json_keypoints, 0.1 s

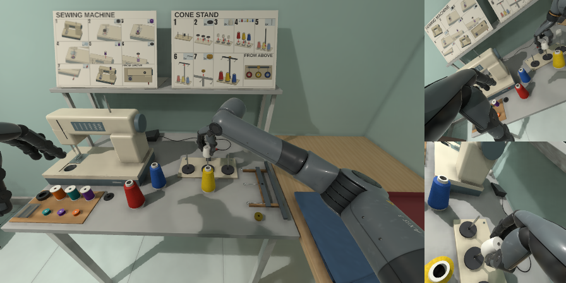R 678 -13 124, -1 -1 -100, 77 64 -1, 29, tips 17 23 123, 25 68 125, 6 67 124, -14 42 56. L 360 299 319, 6 -4 -100, -100 -7 -5, 96, tips 17 13 122, 29 -106 123, 6 -107 125, -18 -107 121. Base. Head -3 34. Camera 139 -5 529, 83 -4 -56, -5 -100 0
{"right": {"points": [678.6, -12.2, 244.0, 659.1, -28.9, 124.3, 696.3, 2.3, 123.7], "thumb": [16.7, 22.6, 123.3], "index": [25.4, 68.0, 124.8], "middle": [5.6, 67.5, 124.4], "ring": [-13.5, 42.5, 56.2]}, "left": {"points": [353.0, 304.4, 438.6, 301.9, 294.9, 315.9, 417.5, 303.5, 321.9], "thumb": [16.8, 12.7, 122.0], "index": [29.1, -106.0, 123.5], "middle": [5.6, -106.9, 124.6], "ring": [-18.0, -107.0, 121.0]}, "base": [0.0, 0.0, 0.000], "head": [-0.054, 0.593]}

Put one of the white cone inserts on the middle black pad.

{"right": {"points": [678.6, -12.2, 223.8, 665.1, -23.9, 104.0, 690.6, -2.4, 103.7], "thumb": [17.8, 33.0, 121.3], "index": [25.4, 61.1, 123.1], "middle": [5.6, 63.3, 122.4], "ring": [-13.4, 42.5, 56.2]}, "left": {"points": [353.0, 304.3, 438.6, 301.9, 294.9, 315.9, 417.5, 303.4, 322.0]}}
